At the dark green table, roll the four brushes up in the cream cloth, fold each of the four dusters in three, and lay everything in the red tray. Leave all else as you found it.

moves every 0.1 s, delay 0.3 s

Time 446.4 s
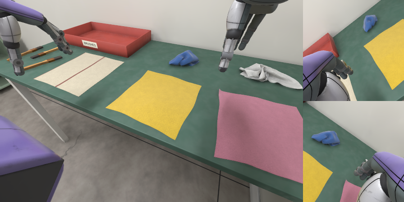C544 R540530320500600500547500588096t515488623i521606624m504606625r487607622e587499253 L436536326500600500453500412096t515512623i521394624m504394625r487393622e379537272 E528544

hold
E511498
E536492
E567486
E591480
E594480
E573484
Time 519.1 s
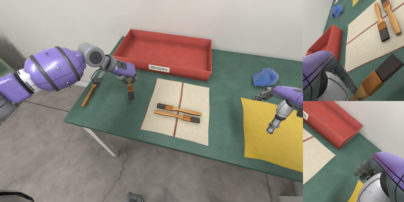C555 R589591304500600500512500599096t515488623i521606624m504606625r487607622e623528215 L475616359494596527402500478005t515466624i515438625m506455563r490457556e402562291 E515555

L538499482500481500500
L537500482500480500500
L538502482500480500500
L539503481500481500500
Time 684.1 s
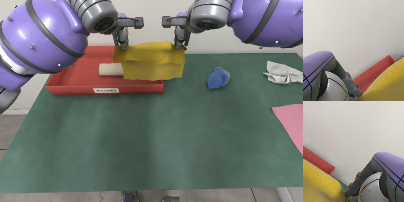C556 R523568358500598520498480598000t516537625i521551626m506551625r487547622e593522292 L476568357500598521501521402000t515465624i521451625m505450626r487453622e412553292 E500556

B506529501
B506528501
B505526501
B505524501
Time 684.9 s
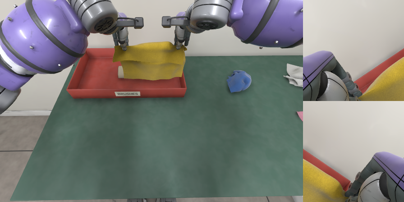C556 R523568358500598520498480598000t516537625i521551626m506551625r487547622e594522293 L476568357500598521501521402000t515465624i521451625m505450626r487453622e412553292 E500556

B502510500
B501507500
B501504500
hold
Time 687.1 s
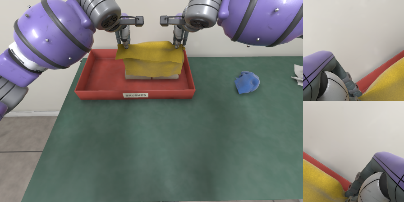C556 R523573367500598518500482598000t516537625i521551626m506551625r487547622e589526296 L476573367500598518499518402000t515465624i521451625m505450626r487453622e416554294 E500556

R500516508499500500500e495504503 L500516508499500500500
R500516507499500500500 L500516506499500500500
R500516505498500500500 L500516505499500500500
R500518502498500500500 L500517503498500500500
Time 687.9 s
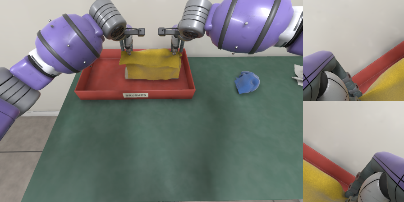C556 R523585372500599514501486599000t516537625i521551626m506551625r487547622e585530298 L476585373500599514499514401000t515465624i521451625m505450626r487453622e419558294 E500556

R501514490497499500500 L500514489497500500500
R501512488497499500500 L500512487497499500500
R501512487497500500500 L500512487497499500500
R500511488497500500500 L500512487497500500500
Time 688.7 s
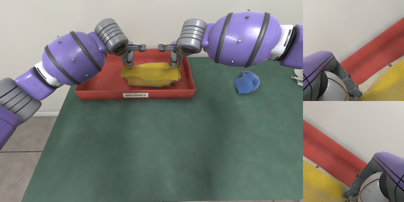C556 R523598365500600505501495600000t516537625i521551626m506551625r487547622e586536297 L476598365500600505499505400000t515465625i521451625m505450626r487453622e418562291 E500556

R500513489497500500500e501502499 L500513489497500500500
R500514490497500500500e501504499 L500514490497500500500
R500516491496500500500e500506499 L500516491497500500500
R500514493497500500500 L500514493497500500500
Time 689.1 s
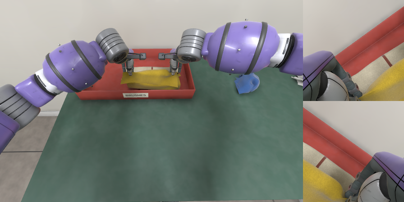C556 R523604360500600502500498600000t516537625i521551626m506551625r487547622e587538296 L476604360500600501501501400000t515465625i521451625m505450626r487453622e416565288 E500556

R500513495497500500500 L499513495497500500500
R500512497497500500500 L500511496497500500500
R500507499 L500507498498500500500
R500503499 L500504499
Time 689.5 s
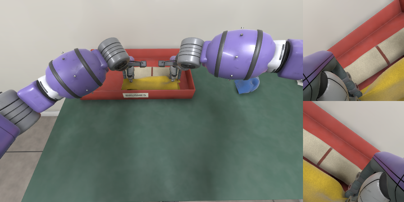C556 R523610356500600497500503600000t516537625i521551626m506551625r487547622e587540296 L476610356500600497500497400000t515465625i521451625m505450626r487453622e416568286 E500556

hold
hold
hold
R500503502499500500500 L500502502499500500500
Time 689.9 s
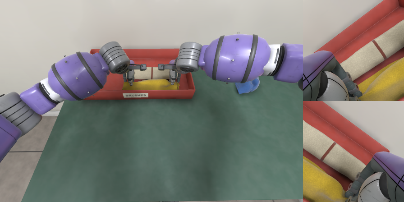C556 R523612355500600495500505600000t516537625i521551626m506551625r487547622e586541296 L476613355500600495500495400000t515465625i521451625m505450626r487453622e416568286 E500556

R500506504498500500500 L500505504498500500500
R501508506497500500500 L500508506497500500500
R501509507497500500500 L500509507497500500500
R500511508496499500500 L500510508496500500500
R500511509496500500500 L500510509496500500500
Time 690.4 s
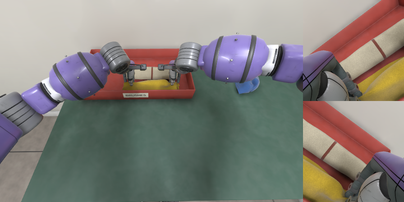C556 R523614356500600493500507600000t515537625i521551626m506551625r487547622e585542296 L476614356500600493500493400000t515465625i521451625m505450626r487453622e418568287 E500556

R500510510496500500500 L500510509497500500500
R500509509497500500500 L500509509497500500500
R500509509497500500500 L500509510497500500500
R500509510498500500500 L500509510497500500500
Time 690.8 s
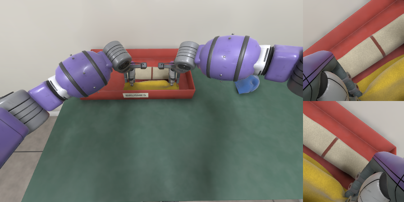C556 R523618359500599487500513599000t515537625i521551626m506551625r487547622e581544298 L476618359500599487500487401000t515465625i521451625m505450626r487453622e422569289 E500556

R501509511498500500500 L500509510498500500500
R500509510497500500500 L500508510498500500500
R500508510 L500508510498500500500
R500507509498500499500e489500504 L499507509498500500500
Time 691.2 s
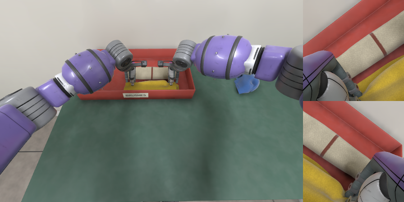C556 R523622363500599484500516599000t515537625i521551626m506551625r487547622e578545299 L476622363500599483500483401000t515465625i521451625m505450626r487453622e425568291 E500556

R500505507 L500505507
R500503505499500500500 L500503505499500500500
hold
L500500501
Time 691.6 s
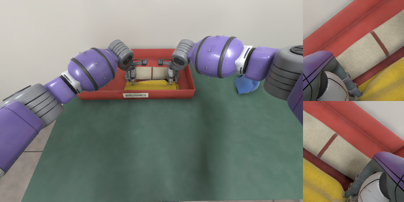C556 R523625367500598480500520598000t515537625i521551626m506551625r487547622e572547301 L476625367500598480500480402000t515465625i521451625m505450626r487453622e430568293 E500556

hold
hold
L500501500
R501502501 L500502500499500500500
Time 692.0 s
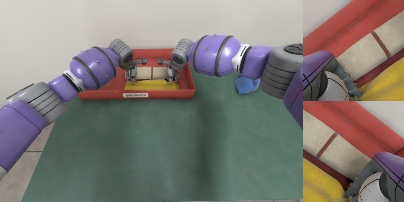C556 R523626368500598479500521598000t515537625i521551626m506551625r487547622e571547301 L476625368500598479500479402000t515465625i521451625m505450626r487453622e431567293 E500556

R501503501499500500500 L501504500e502497502
R501504500498500500500 L501504500498500500500
R502505500498500499500 L501505500
R502506500498500499500 L501506499498500500500
R502505500498500500500 L501505500498500500500
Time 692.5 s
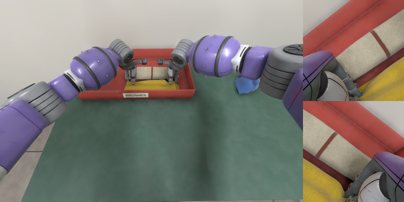C556 R524626368500598479500521598000t515537625i521551626m506551625r487547622e571547301 L477626368500598478500478402000t515465625i521451625m505450626r487453622e431567294 E500556

R502504500498500500500 L501505500498499500500
R501504500 L502504500
R501503500 L501503500499500500500
L500502500
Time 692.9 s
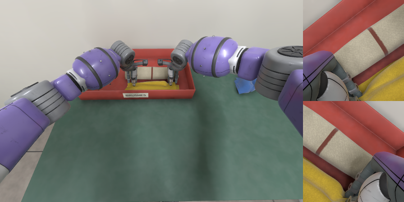C556 R525629368500597475500525597000t515537625i521551626m506551625r487547622e569549301 L477629368500597475500475403000t515465625i521451625m505450626r487453622e434567294 E500556

R501501500499500500500
hold
R500501500500500500500
hold
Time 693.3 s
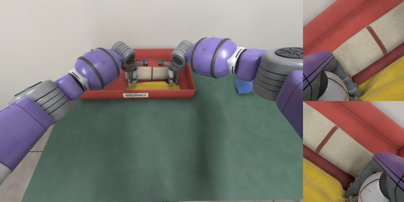C556 R525629368500597475500525597000t515537625i521551626m506551625r487547622e569549301 L477630367500597474500474403000t515465625i521451625m505450626r487453622e434567295 E500556

hold
Rt504536482i497479490m499492496r500502500 Lt505463482i497521489m500511494r500498500
R500500499501500500500t502519492i499493496m499501499r500508500 L500499499501500501500t503479492i499506496m499500497r500492500
R500500498502500500500t500499498i499508499m498511500r499515500 L500499499502500501500t501499499i500489501m498488500r500485500
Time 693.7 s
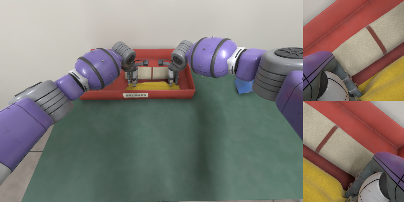C556 R525629368500597474500526597000t515537625i521551626m506551625r487547622e569549301 L477630367500597474501474403000t515465625i521451625m505450626r487453622e434567295 E500556

R500500499502500500500t499490500i499514501m499513501r500515500 L500499499502500500500t500507500i500484501m498487500r500485500
R500499499502500500500t499487501i499514500m499512501r501511500 L500499499t500510501i500485500m499487500r500489500
R500499499502500500500i500508499m499506500 L500499499502500500500i500492499m500494500
R500499499502500500500t500497500i500502499m500501500 Lt500503500i500498499
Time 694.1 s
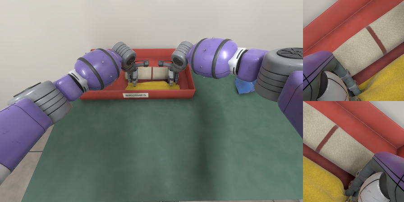C556 R525630367500597476500524597003t516539623i521556625m505558624r487558622e570549301 L477630367500597476501476403004t515463624i521444626m504442625r487442622e434567294 E500556

R500500499502500500500 L500500499502500500500i500501500m500501500
hold
hold
L500500500
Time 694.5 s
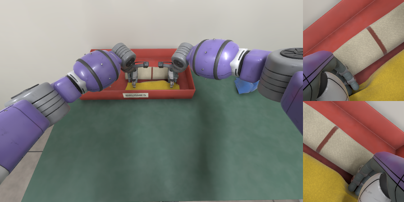C556 R525629367500598479500521598024t515528624i521566625m504566625r488566622e571549301 L477629367500598478501478402023t515472624i521434625m504434625r487434622e432568293 E500556

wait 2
R500496501501500501500 L500497501501500500500
R500492503503500501500 L500493503503501500500
R500488504505500500500 L500488504505501500500
R500486503505500500500 L501485503505500500500
R500484502504500500500 L501483502504500500500
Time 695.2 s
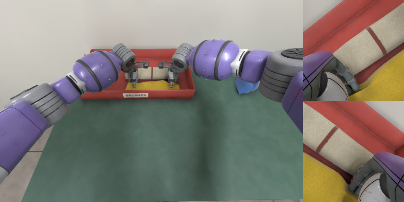C556 R525628367500598480500520598023t515528624i521566625m504565625r488566622e573548300 L477628367500598480501480402022t515472624i521435625m504435625r487434622e431568293 E500556

R500483500 L500483501503500500500
R500482500502500500500 L499483500502500500500
R500483500502500500500e507488500 L500483499
R500483500502500500500 L501483499501500500500
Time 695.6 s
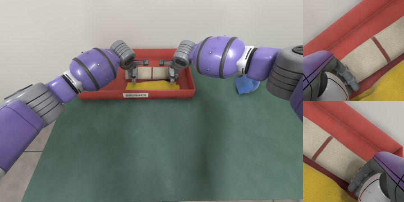C556 R525623369500599486500514599023t515528624i521566625m504565625r488566622e575546300 L478623369500599486500486401022t515472624i521435625m504435625r487434622e429567293 E500556

R500484500 L500484500502500500500
R500485500501500500500 L499485500502500500500
R500486500 L500486500
R500489499501499500500 L501489500501500500500
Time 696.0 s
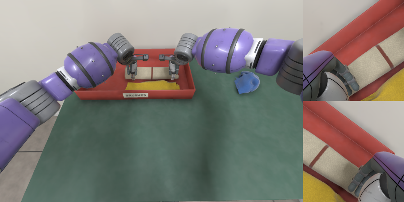C556 R525616369500599489500511599023t515528624i521566625m504565625r488566622e578542300 L478616368500599489500489401022t515472624i521435625m504435625r487434622e427566293 E500556

R500493500 L501493500
R500497500 L500497500e497496501
R500499500
hold
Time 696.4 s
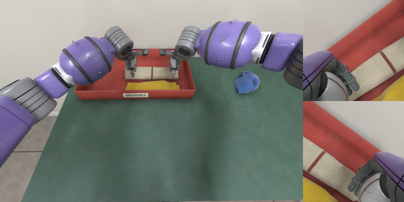C556 R525610368500600491499509600023t515528624i521566625m504565625r488566622e580539299 L478610368500600491500491400022t515472624i521435625m504435625r487434622e425564293 E500556

hold
R501496494502500500500t500497500i500503500m500504500r500504500 L500496494501499500500t500503500i500497500m500497500r500497500
R502492487503498500500t500496500i500504500m500505500r500505500 L499492488502498500500t500505500i500495500m500495500r500495500
R503488479504497500500 L499488480504496500500
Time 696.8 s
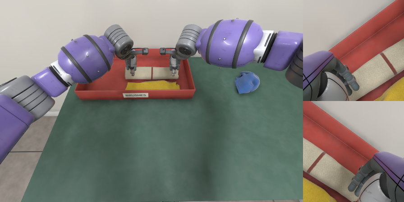C556 R525609368500600491499509600023t515528624i521566625m504565625r488566622e580539299 L478609368500600491500491400022t515472624i521435625m504435625r487434622e425563294 E500556

R505486474505496500500 L499486475505495500500
R507488472504495501500e525492485 L499489472505494500500
R509492472503494501500e525492484 L500492469503493500500
R511496475502493500500 L503496469501493500500
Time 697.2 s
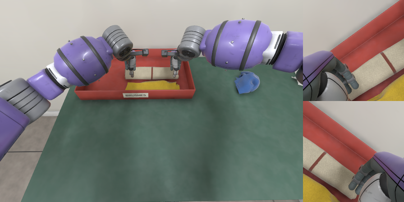C556 R525606364500600495497505600030t515525624i521569625m504570625r488570622e585538297 L477606364500600494503494400031t515476624i521430625m504430625r487430622e421564292 E500556

R513499476500493500500 L506498469500493500500
R516498479500493500500 L509498470500494500500
R517498480500493500500 L511498470500494500500
R517499483499494500500 L512499473499494500500e508506500
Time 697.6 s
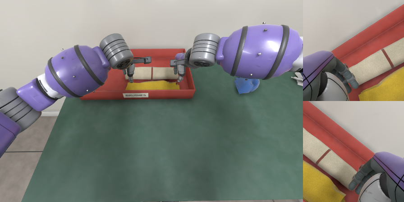C556 R529603353500600500488500599031t515524624i521570625m504570625r488571622e595536291 L477603352500600500513500401032t515477624i521430625m504430625r487429622e417566288 E500556

R515500486499495500500 L511500477499495500500e509504502
R512500491500496500500 L509500483499496501500
R509500494500497500500 L506500488
L503500494500499500500
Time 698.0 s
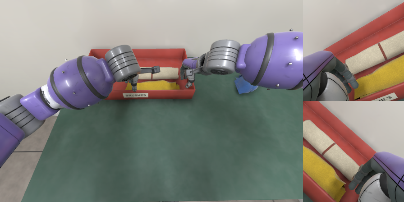C556 R537602344500600500478500598031t515524624i521570625m504570625r488571622e606534281 L482602339501600500523500403032t515477624i521430625m504430625r487429622e419570286 E500556

hold
hold
hold
hold
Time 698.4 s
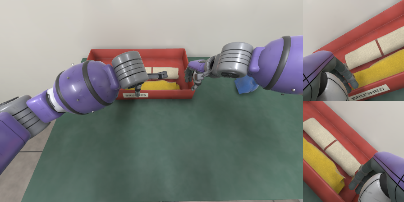C556 R539602342499600501475499597031t515524624i521570625m504570625r488571622e608534278 L484602334500600500526500403032t515477624i521430625m504430625r487429622e420571286 E500556

B500499500
B499497499
B499494498
B499491497
B498489496
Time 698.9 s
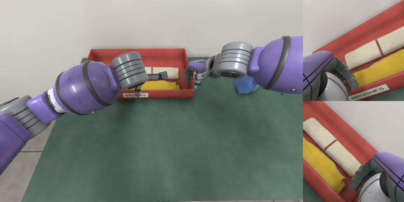C556 R539602342500600500475500597031t515524624i521570625m504570625r488571622e608534278 L484602334500600500526500403032t515477624i521430625m504430625r487429622e421571286 E500556

B498487496
B498485495
B497483494
B496480493
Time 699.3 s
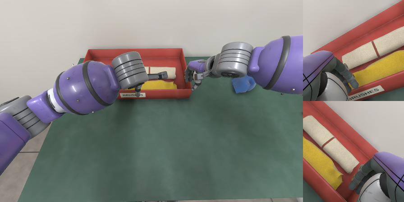C556 R539602342500600500475500597031t515524624i521570625m504570625r488571622e608534278 L484602334501600500526500403032t515477624i521430625m504430625r487429622e421571286 E500556

B496478493
B496476492
B496474492
B496472491
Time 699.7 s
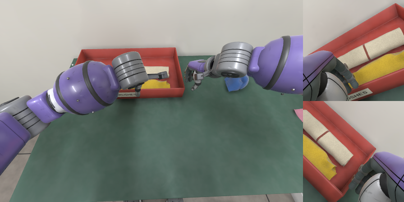C556 R540602342500600500475500597031t515524624i521570625m504570625r488571622e610534278 L484602334501600500526500403032t515477624i521430625m504430625r487429622e422571286 E500556

B495471490
B494469489
B494467489
B494465489
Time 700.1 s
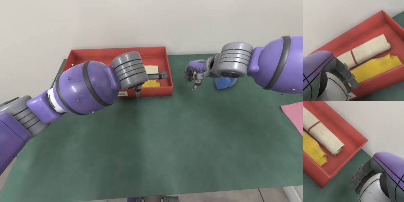C556 R539602342500600500475500597031t515524624i521570625m504570625r488571622e610534278 L484602334500600500526500403032t515477624i521430625m504430625r487429622e423571286 E500556

B494464488
B494463488
B494462487
L500500500 B493462487
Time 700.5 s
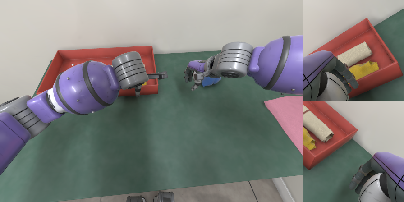C556 R540602342500600500475500597031t515524624i521570625m504570625r488571622e610534278 L484602334501600500526500403032t515477624i521430625m504430625r487429622e423571286 E500556

B493461487
B493459487
B493458486
B493458486
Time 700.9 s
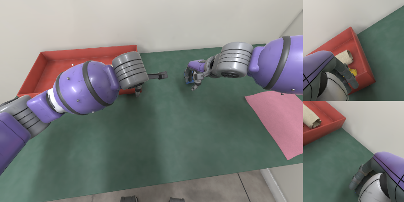C556 R539602342500600500475500597031t515524624i521570625m504570625r488571622e608534278 L484602334500600500526500403032t515477624i521430625m504430625r487429622e421571286 E500556

B493459486
B493458486
B493458486
B493458486
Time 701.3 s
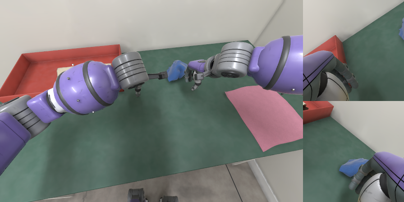C556 R539602342499600500475500597031t515524624i521570625m504570625r488571622e610534278 L484602334500600500526500403032t515477624i521430625m504430625r487429622e423571286 E500556

B493459487
B493459487
B493460487
B492459486
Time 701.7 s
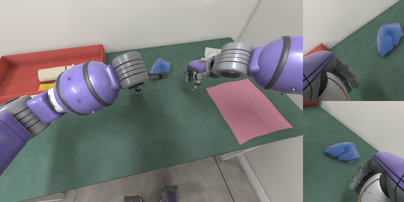C556 R539602342499600500475500597031t515524624i521570625m504570625r488571622e610534278 L484602334500600500526500403032t515477624i521430625m504430625r487429622e423571286 E500556

B493460486
B493461487
B494463488
R499500500 B494464488
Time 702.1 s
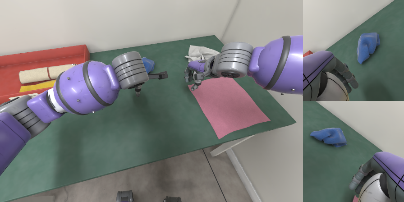C556 R539602342500600500475500597031t515524624i521570625m504570625r488571622e608534278 L484602334500600500526500403032t515477624i521430625m504430625r487429622e421571286 E500556

B494466489
B494467489
B495468489
B495470490
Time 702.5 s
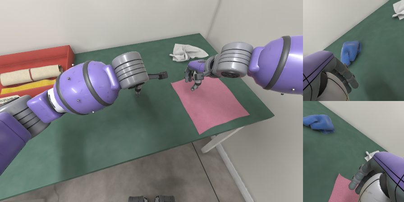C556 R539602341499600500475500597031t515524624i521570625m504570625r488571622e610534278 L484602334500600500526500403032t515477624i521430625m504430625r487429622e422571286 E500556

B495471491
B495473491
B496475492
B496478492
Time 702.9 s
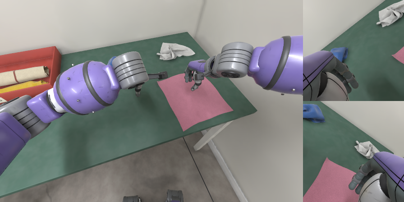C556 R539602341499600500475500597031t515524624i521570625m504570625r488571622e608534278 L484602334500600500526500403032t515477624i521430625m504430625r487429622e421571286 E500556

B497480493
B497482494
B498484495
B498487496
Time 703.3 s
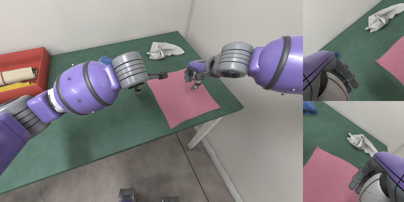C556 R539602341499600500475500597031t515524624i521570625m504570625r488571622e609534278 L484602334500600500526500403032t515477624i521430625m504430625r487429622e422571286 E500556

B498489496
B498491497
B499493498
hold
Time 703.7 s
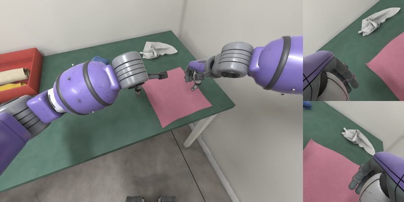C556 R539602341499600500475500597031t515524624i521570625m504570625r488571622e608534278 L484602334500600500526500403032t515477624i521430625m504430625r487429622e421571286 E500556

B500498499
hold
hold
hold
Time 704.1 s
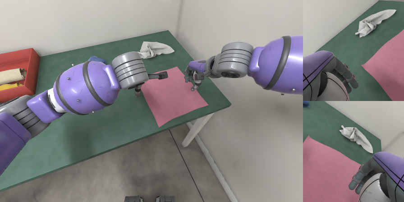C556 R539602342499600500475499597031t515524624i521570625m504570625r488571622e608534279 L484602334500600500526500403032t515477624i521430625m504430625r487429622e420571286 E500556

hold
hold
E493499
E474496
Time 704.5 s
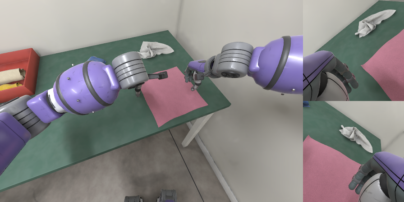C556 R540602341500600500475500597031t515524624i521570625m504570625r488571622e608534278 L484602334500600500526500403032t515477624i521430625m504430625r487429622e421571286 E500556

E455493
E449492
E462494
hold
hold
